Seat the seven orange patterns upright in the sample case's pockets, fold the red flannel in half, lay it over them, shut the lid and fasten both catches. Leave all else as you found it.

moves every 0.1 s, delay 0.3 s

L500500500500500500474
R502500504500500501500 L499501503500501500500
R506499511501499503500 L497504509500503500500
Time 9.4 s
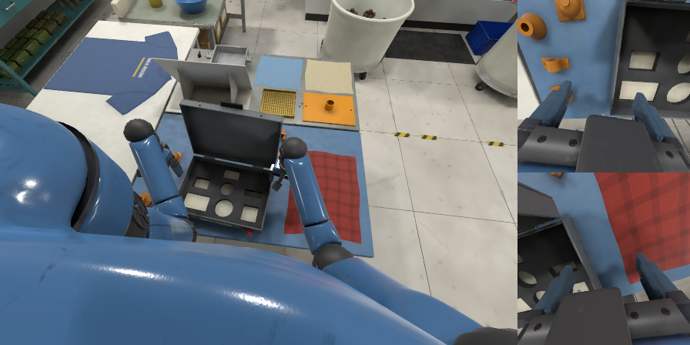C563 R521696339500600500594500467094e542648263 L409690349500600500594500467094e442654280

R513498521502498505500 L494509518500506500500
R519499533502497508500 L490514529500509500500
R523498541503497510500 L487518536500512500500
R525498544503497510500 L486519540500513500500
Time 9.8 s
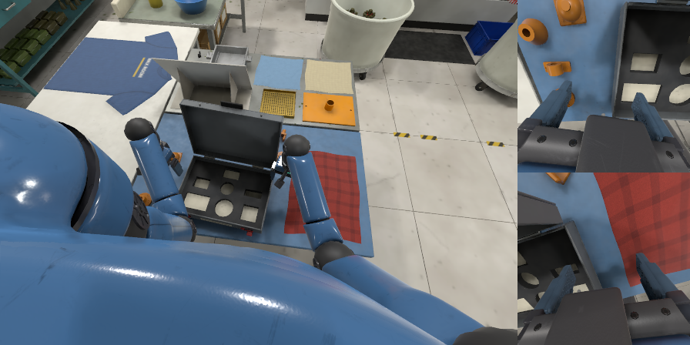C563 R523696343497600501595503468094e543648264 L408691352500600500593500464086e442653281

R525498544503496510500 L486519540501513500500
R524497542504496510500 L487519538501513500500
R522497537503497509500 L489516533501511500500
R519497531503498507500 L490512527501509501500
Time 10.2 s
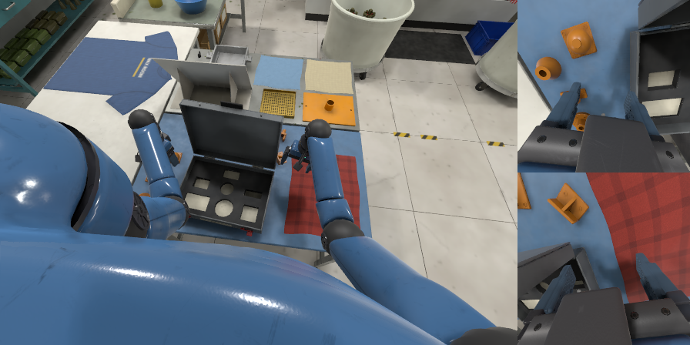C563 R533695360482598504595518473094e548642276 L402699367500600499585499448068e436649293

R514497523502498505500 L493509520501507501500
R509499514501499504500 L496505512501504500500
R504499507 L498502506
R502499502501500500500
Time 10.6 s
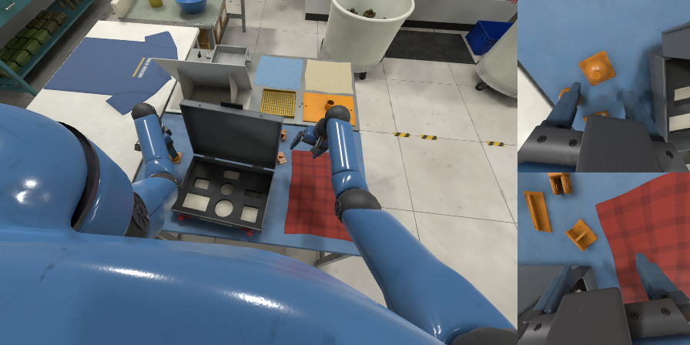C563 R542695376469595507593531479094e555630291 L397706381500600499576500435068e430642307

hold
hold
L500501499
L499508500
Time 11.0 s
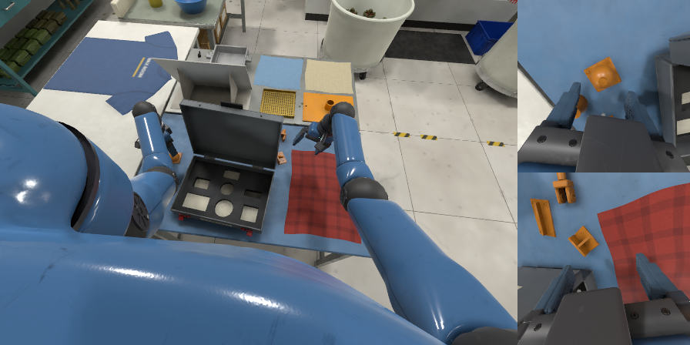C563 R544694379467594507592534480094e557624297 L397707384500600500574500433068e429639311

L499517500
L499525500
L499529500
L500522500
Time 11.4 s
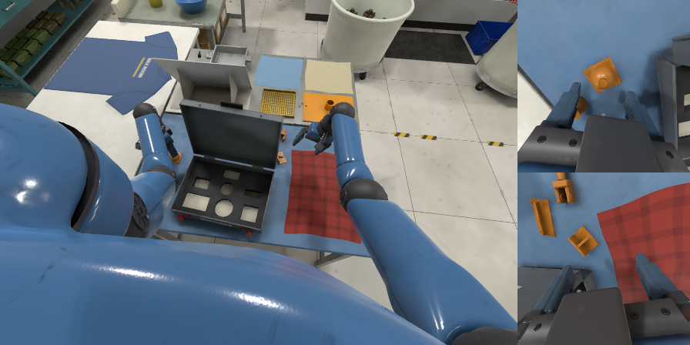C563 R544694379467594507592534480094e557624296 L396710384500600500574500433068e429639311

L500513500
L500506501
hold
hold
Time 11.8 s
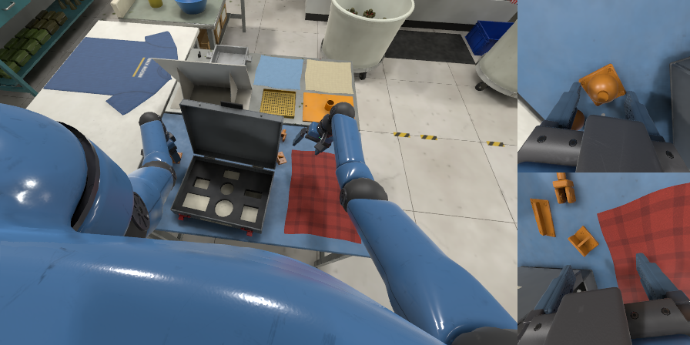C563 R544694379467594507592534480094e557624296 L396721383500600500574500433068e427637314

hold
L500500499500500500470
hold
hold
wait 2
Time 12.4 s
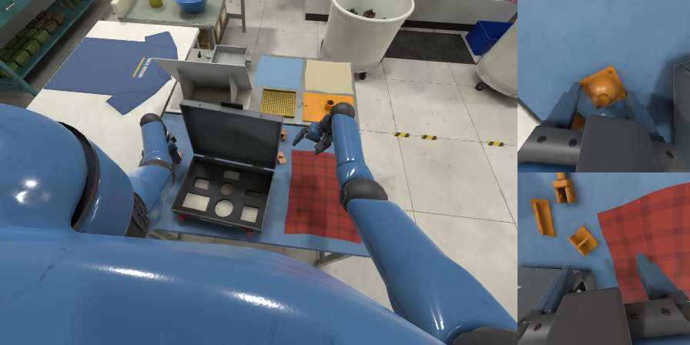C563 R544694379467594507592534480094e557624296 L396722384500600500574500433068e427636315

hold
L500498500
L500491500
L501482499
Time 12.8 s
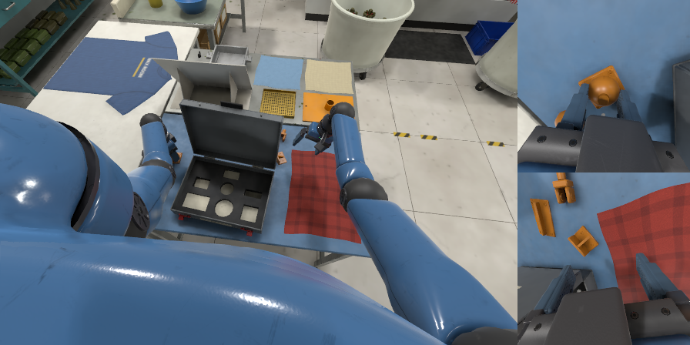C563 R544694379467594507592534480094e557624296 L396722384500600500574500433045e427636315

L505469496
L511459491500501500500
L523464482500502499500
L534475474
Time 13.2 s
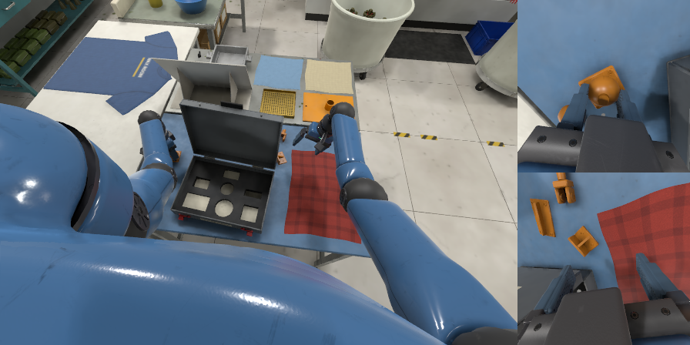C563 R544694379467594507592534480094e557624296 L397716383500600500574500433045e428638313

L540487469500502499500
L542496467500502498500
L542500467501502498500
L542500467501502498500
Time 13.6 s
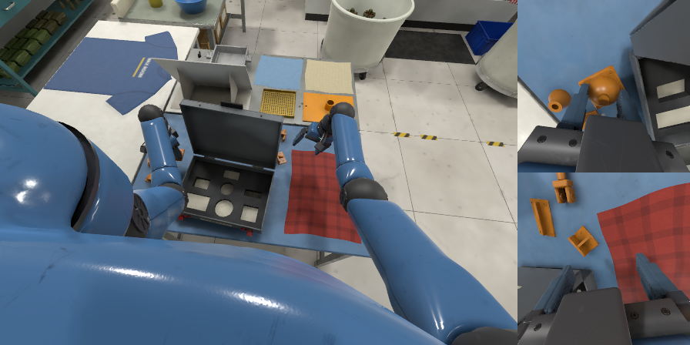C563 R544694379467594507592534480094e557624296 L408702375501600501573500432045e435646302

L543501466500502498500
L543501466500502498500
L542500467501502498500
L542500467501503498500
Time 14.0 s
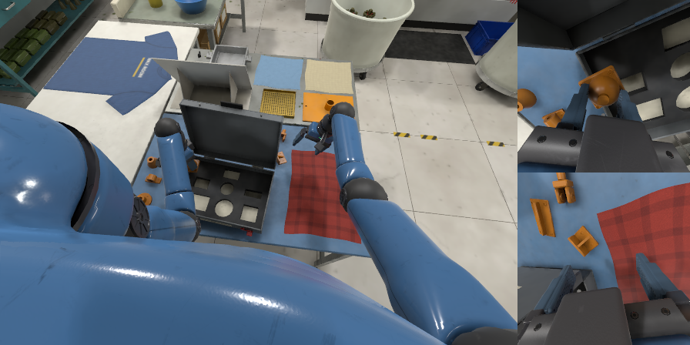C563 R544694379467594507592534480094e557624296 L427702360503600503571500429045e444653284

L542500467
L542500467500502498500
L542500467501502498500
L542500467501502498500
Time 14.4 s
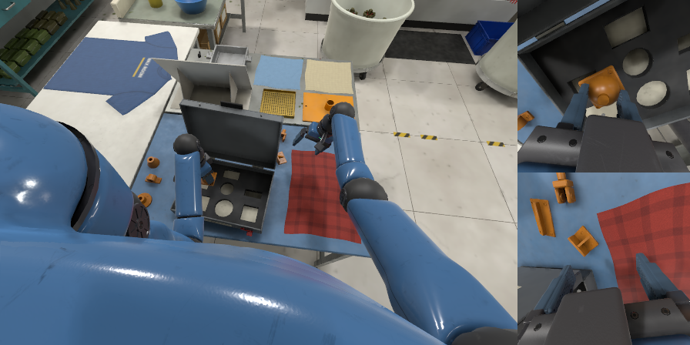C563 R544694379467594507592534480094e557624296 L446702346505600504568499427045e450656267

L543501467501503498500
L543501467
L542504468500502498500
L539508470500502497500
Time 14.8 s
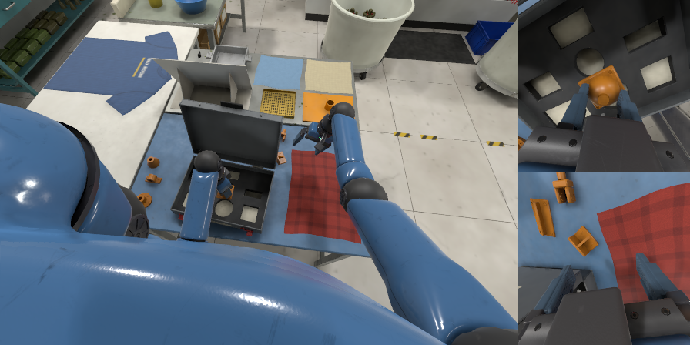C563 R544694379467594507592534480094e557624296 L465702331507600505566499425045e449655252

L530516477501502498500
L519522486
L509520493
L503514498
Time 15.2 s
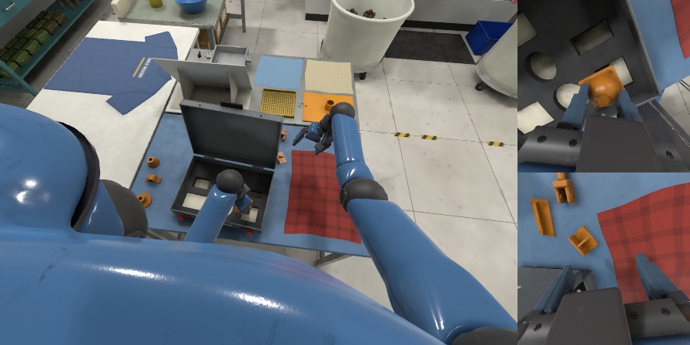C563 R544694379467594507592534480094e557624297 L482704318509599506563499423045e441653244

L501507500
hold
hold
L500500500
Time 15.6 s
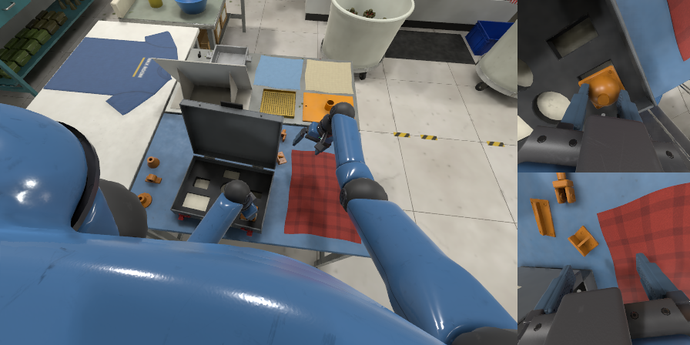C563 R544694379467594507592534480094e557624296 L486712315509599506563499422045e438653244

L500501501
L501503501500500499500
L502503501
L501503500
L501503500
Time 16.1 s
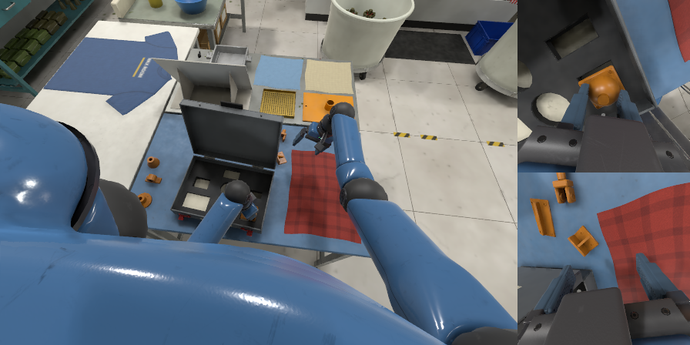C563 R544694379467594507592534480094e557624296 L486713315510599506563499422045e438653244

L500504500
L498502499
L497500498
L498501498499500502500
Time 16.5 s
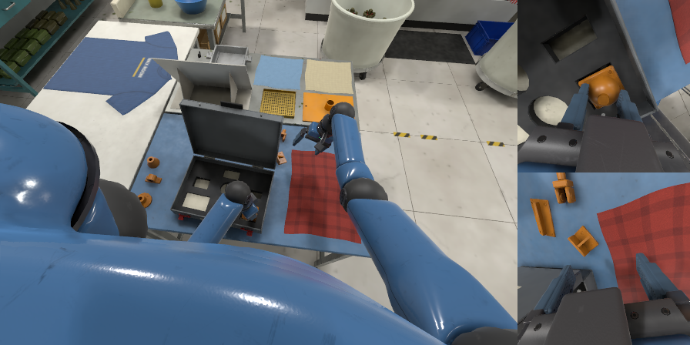C563 R544694379467594507592534480094e557624296 L487715315510599506563498422045e438653244

L500502499498500504500
L501503500497500505500
L501503500497500504500
L501504500498500503500
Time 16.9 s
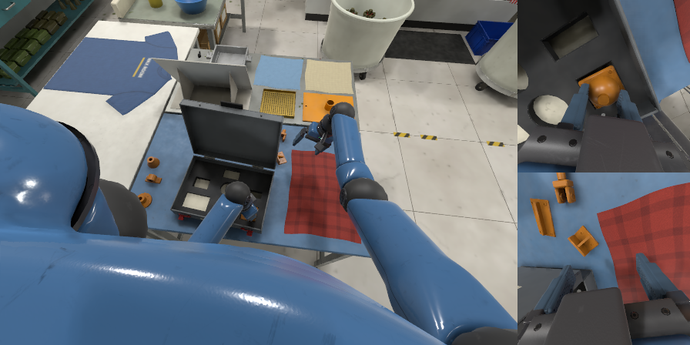C563 R544694379467594507592534480094e557624296 L486715315508600505563499422045e438653244

L500504500499500502500
L501504500499500501500
L501504500499500501500
L501504500
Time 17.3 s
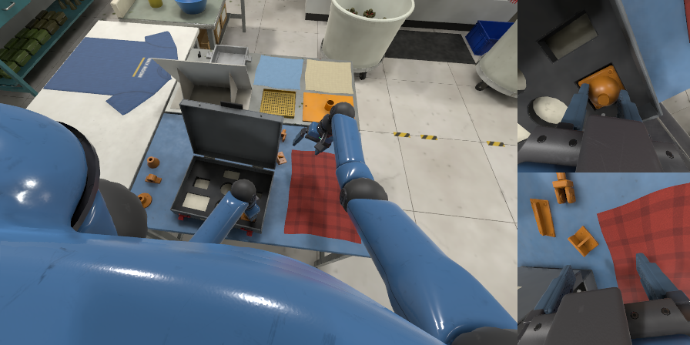C563 R544694379467594507592534480094e557624296 L486717315502600502563500422045e440654248

L501504500499500501500
hold
L501501500
hold
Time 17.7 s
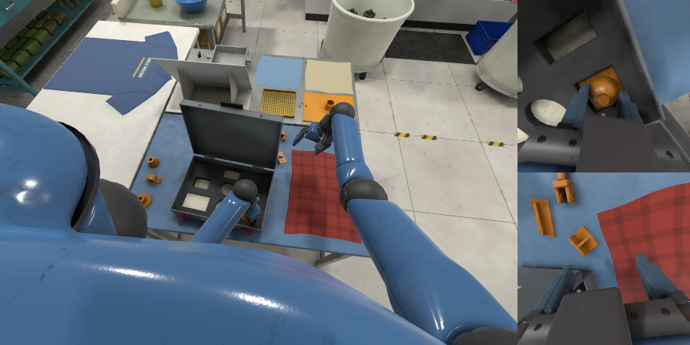C563 R544694379467594507592534480094e557624296 L487719315501600500563500422045e441654249

hold
R500500500 L500500500
hold
hold
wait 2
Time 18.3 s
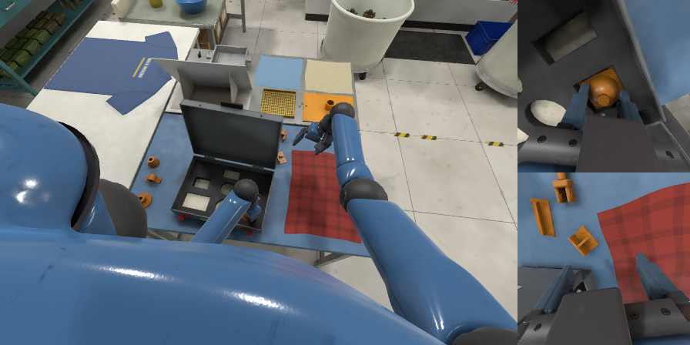C563 R544694379467594507592534480094e557624296 L487719315500600500563500422045e441654250

hold
hold
hold
L500500500500500500510
L500500500500500500508
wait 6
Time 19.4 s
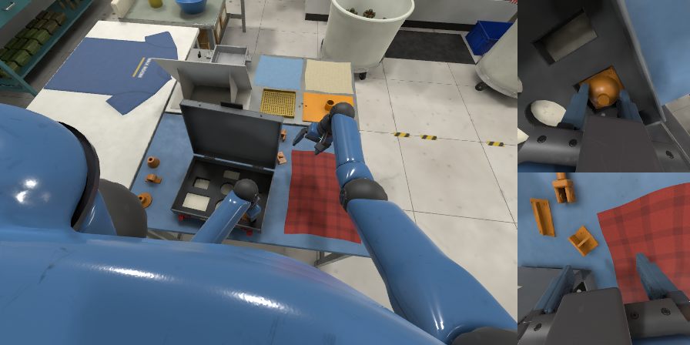C563 R544694379467594507592534480094e557624296 L486719315500600500563500422046e441654250

L500498500
L500491500
L497483500
L485478503499498500500
L471477507498496500500
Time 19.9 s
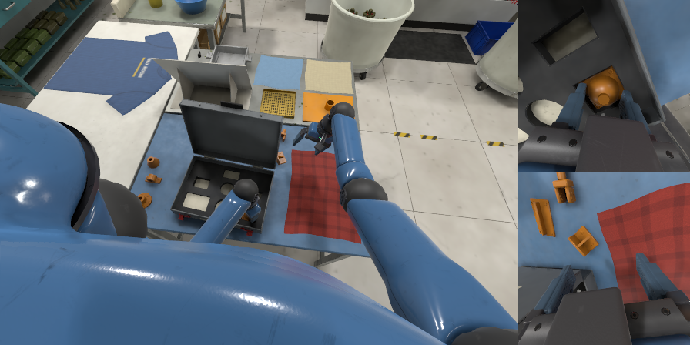C563 R544694379467594507592534480094e557624296 L486718315500600500563500422053e441654250

L459483511497496500500
L451491513497495501500
L447496513497494501500
L447497514497494501500
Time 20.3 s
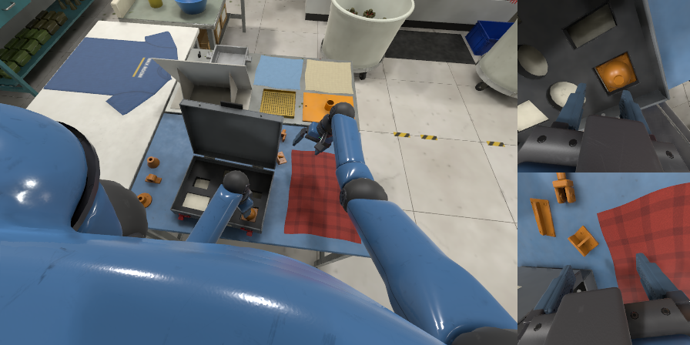C563 R544694379467594507592534480094e557624296 L478709318501600498565498424053e442654248

L447499514497494501500
L446500514497494501500
L446500513497495502500
L446500512498495502500
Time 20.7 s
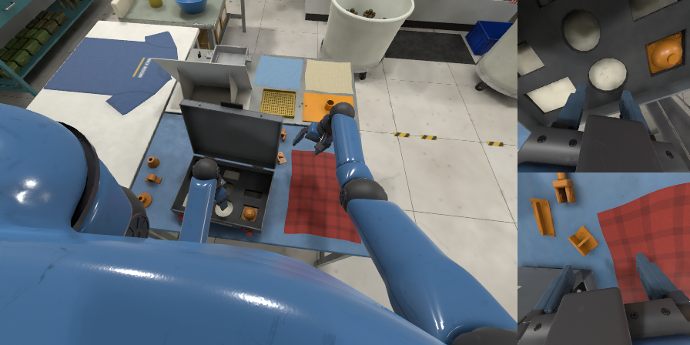C563 R544694379467594507592534480094e557624296 L455707323501600493572494431053e448654247

L446500510499494501500
L445501508499494501500
L445501506501494501500
L444501504502494502500
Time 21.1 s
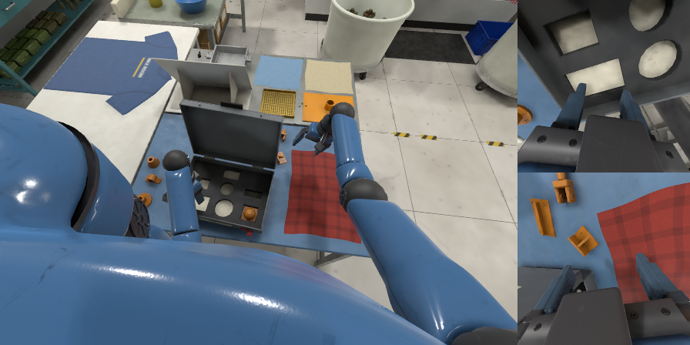C563 R544694379467594507592534480094e557624296 L431707328502599489578492437053e452655256

L444501502503494502500
L445501501504494502500
L445501500504494502500
L447501500504494501500
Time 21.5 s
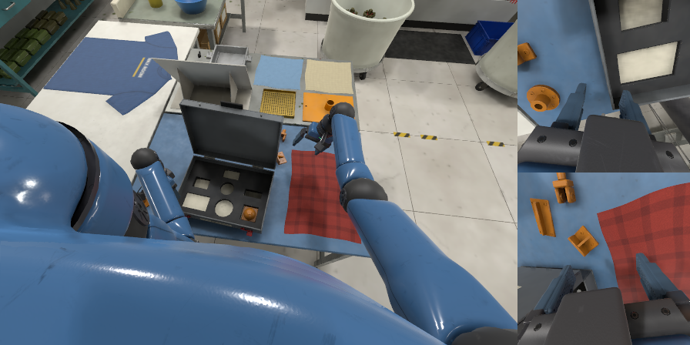C563 R544694379467594507592534480094e557624296 L407707330502600491583493445053e448656267

L453501500503495501500
L462500500503496502500
L474500500502497501500
L485500500501498501500
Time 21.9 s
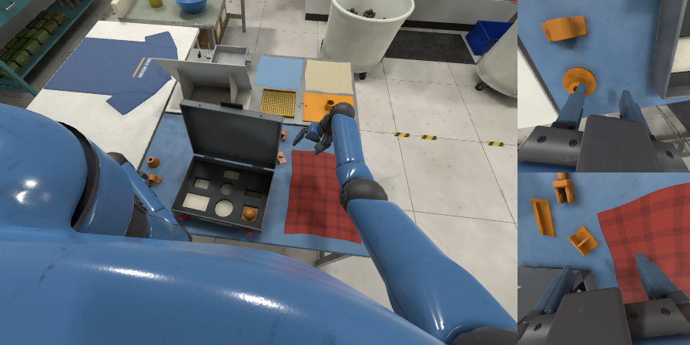C563 R544694379467594507592534480094e557624296 L383708330502600498588497452053e440654274

L494500500
hold
L500499500
hold
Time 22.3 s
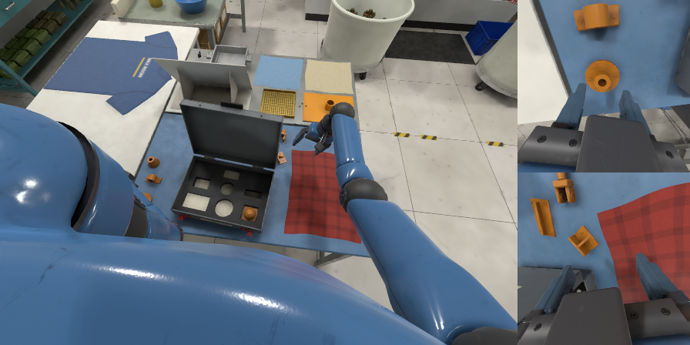C563 R544694379467594507592534480094e557624296 L374708330501600500590499456053e434653278

L500502500
L500508500
L499515500
L499523500
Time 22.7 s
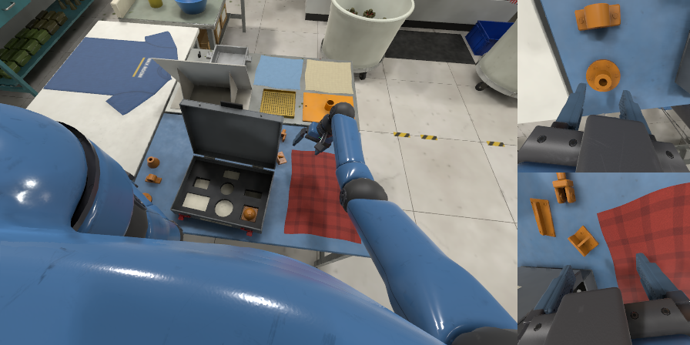C563 R544694379467594507592534480094e557624296 L373708330500600500590500456053e434653278

L500526501
L500520501
L500512500
L500505499
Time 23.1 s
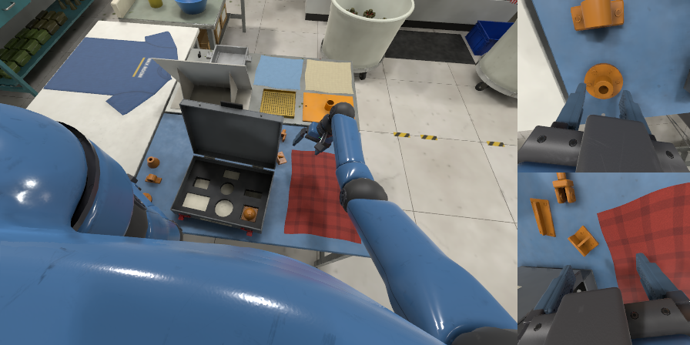C563 R544694379467594507592534480094e557624296 L373716330500600500590499456053e433653278

L500501499
hold
hold
L500500500500501500470
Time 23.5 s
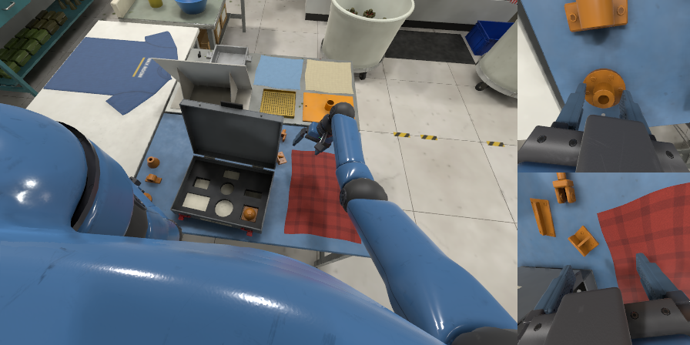C563 R544694379467594507592534480094e557624296 L373721330500600500590500456053e433653278

hold
hold
L500499500
hold
hold
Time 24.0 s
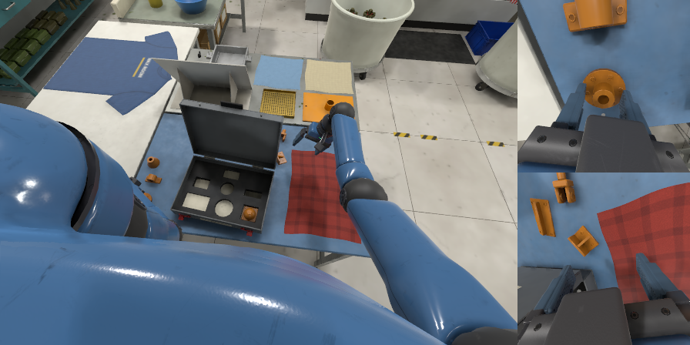C563 R544694379467594507592534480094e557624296 L373721330500600500589500455047e433653278

L500498500
L501490500500500500492
L505481500
L519475500
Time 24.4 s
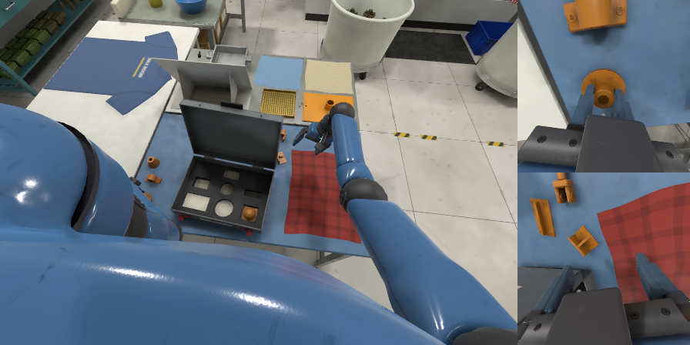C563 R544694379467594507592534480094e557624296 L373721330500600500589500455030e433653278

L534472501499500500500
L545475502498500499500
L551480502497500499500
L554485502
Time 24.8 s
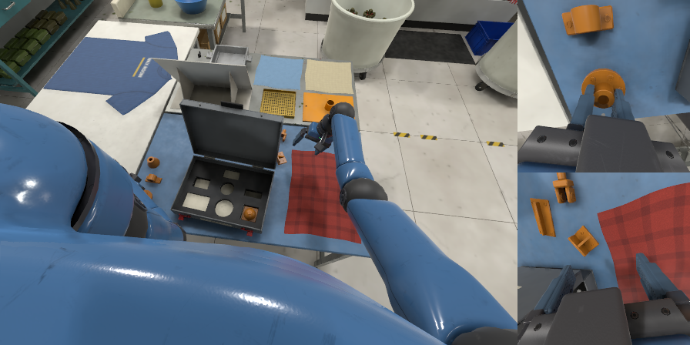C563 R544694379467594507592534480094e557624296 L381711331500600500589500455029e439654275

L554489502498500499500
L555494501498500499500
L556497499
L556500496499500499500
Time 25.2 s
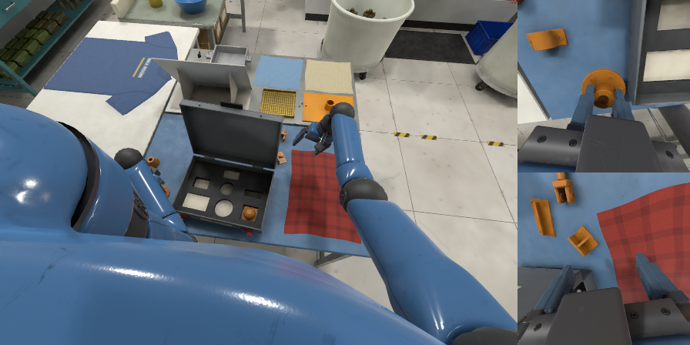C563 R544694379467594507592534480094e557624296 L401704332500600497589499455029e445655270

L555502493
L554504489
L554506485502500500500
L552508483503500500500
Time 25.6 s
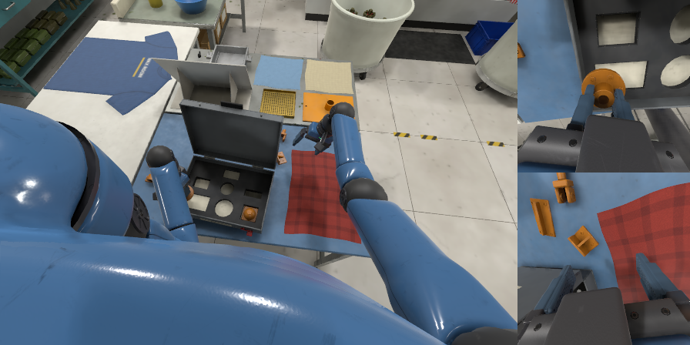C563 R544694379467594507592534480094e557624296 L426703331500600494589498455029e451656261

L549509482503500499500
L541512484503500499500
L531516488503500499500
L517516493
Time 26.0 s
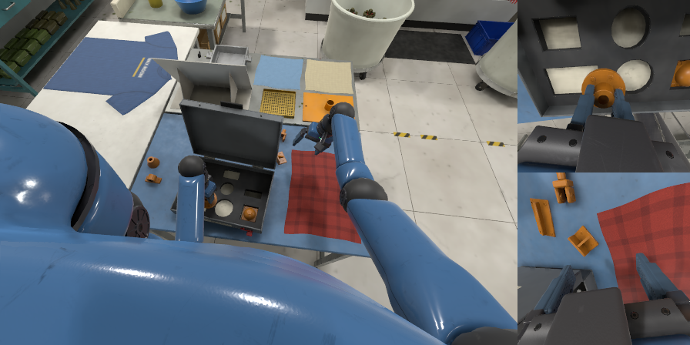C563 R544694379467594507592534480094e557624296 L449706325499600497589500455029e451654248

L506512498
L502507499
hold
hold
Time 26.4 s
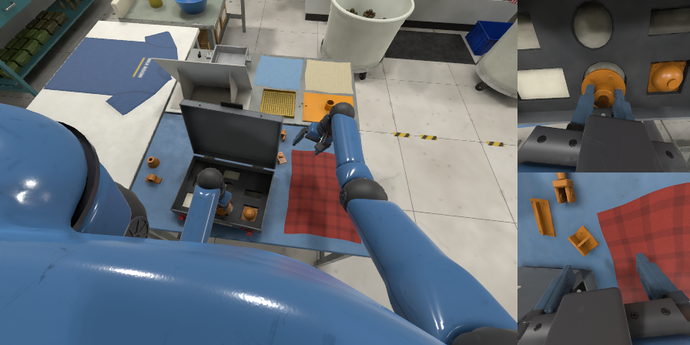C563 R544694379467594507592534480094e557624296 L460712321500600501589501455029e446653242

L500499500
L499500501
L499501503
L500502503499500500500
L500503501
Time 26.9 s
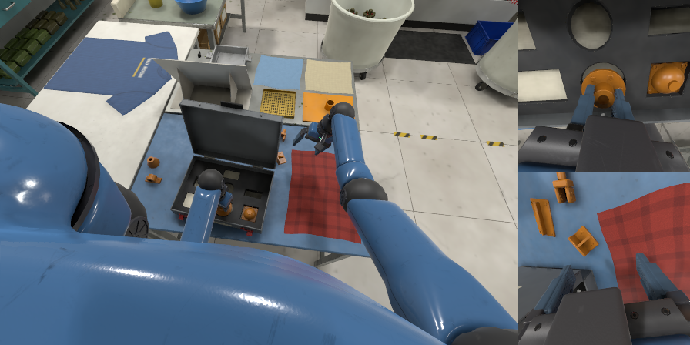C563 R544694379467594507592534480094e557624296 L460713321500600501589500455029e446653242

L500504500
L500504499
L500504500
L500504500
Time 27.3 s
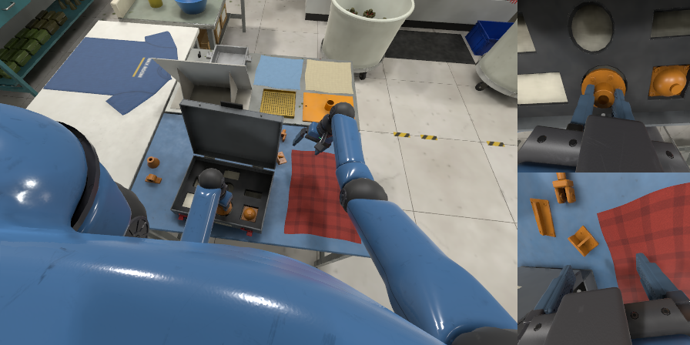C563 R544694379467594507592534480094e557624296 L460714321500600500589500455029e447653243

L500504500
L500505500
L500505500
L500504500
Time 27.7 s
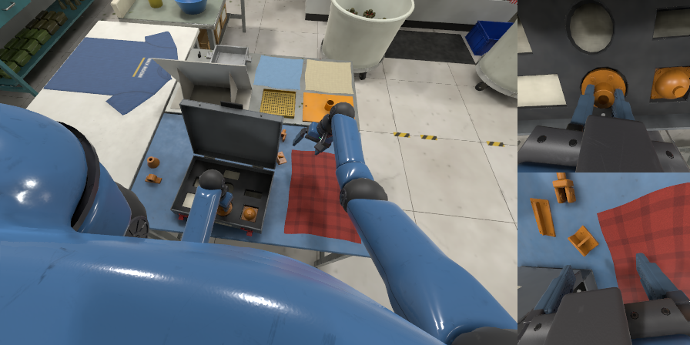C563 R544694379467594507592534480094e557624296 L460716322500600500589500455029e447653243

L500503499
hold
hold
L500500500500500500524
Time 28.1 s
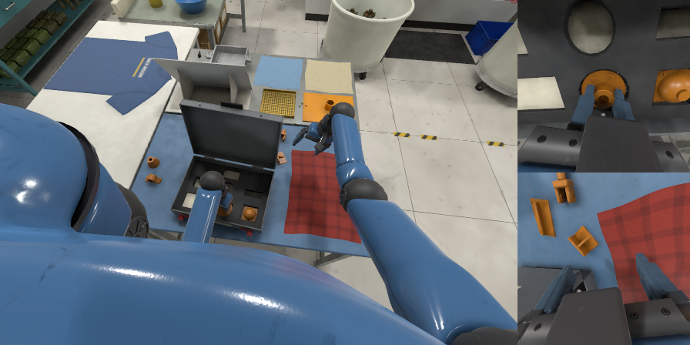C563 R544694379467594507592534480094e557624296 L460718322500600500589500455029e447653243

hold
hold
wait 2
L500500500
hold
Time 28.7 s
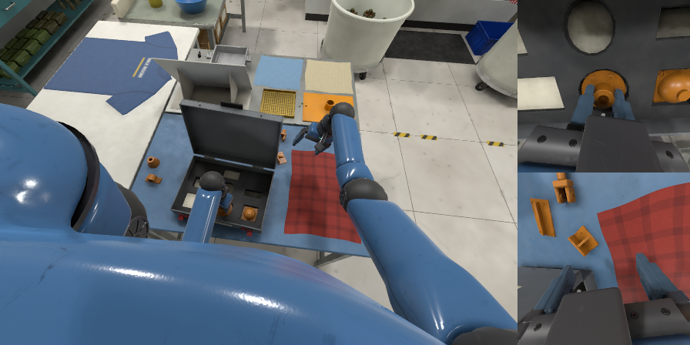C563 R544694379467594507592534480094e557624296 L460718321500600500589500455036e447653243

L500495500
L500486500
L494480504
L484477510
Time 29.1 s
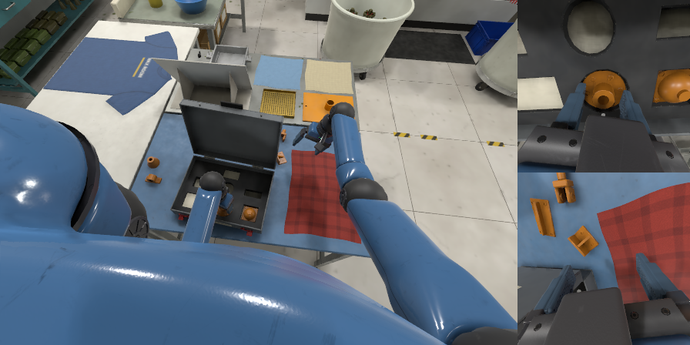C563 R544694379467594507592534480094e557624296 L460718321500600500589500455053e447653243

L472481518
L461489525
L455496530
L453499531
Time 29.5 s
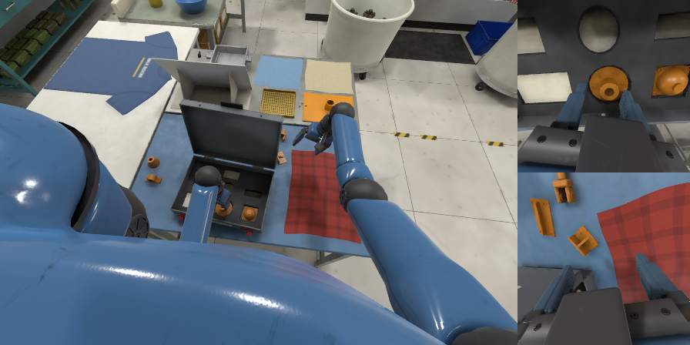C563 R544694379467594507592534480094e557624297 L457711324500600500589500455053e448654244

L453500530
L454500530
L454500530
L454500530
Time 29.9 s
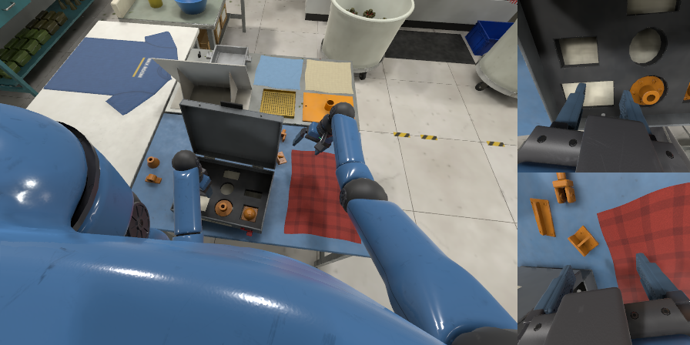C563 R544694379467594507592534480094e557624296 L438708336501600500589499455053e451655257

L454500530
L454499530
L454499530
L454500530
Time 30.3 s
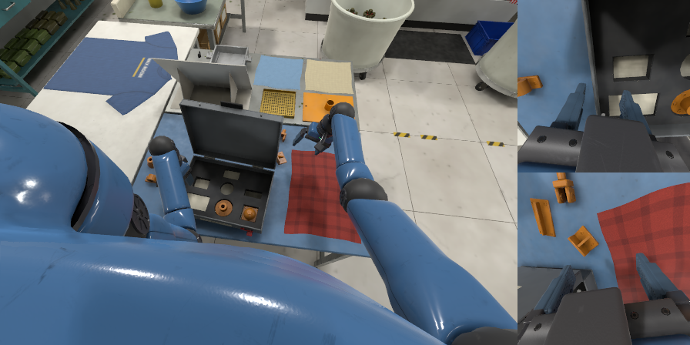C563 R544694379467594507592534480094e557624296 L417708349501600500589499455053e446655275

L454500530
L455499529
L460499527
L465499523
